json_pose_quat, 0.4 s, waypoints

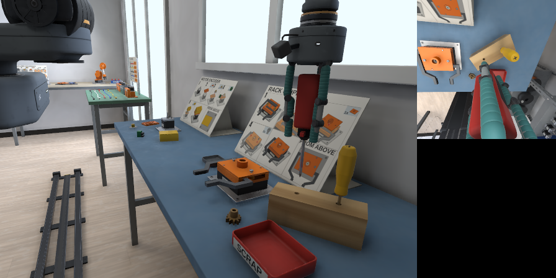R 639 -220 1065, 0 0 -100, 73 -69 0, 48. Base. Camera 229 -595 1199, 43 86 -29, 90 -44 2
{"arm": {"position": [0.639, -0.220, 1.065], "rotation": [0.002, 0.919, 0.395, 0.000], "gripper": 0.048}, "base": [0.000, 0.000, 0.000]}

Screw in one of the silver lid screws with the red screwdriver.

{"arm": {"position": [0.634, -0.182, 1.067], "rotation": [-0.006, 0.919, 0.395, 0.006], "gripper": 0.034}}
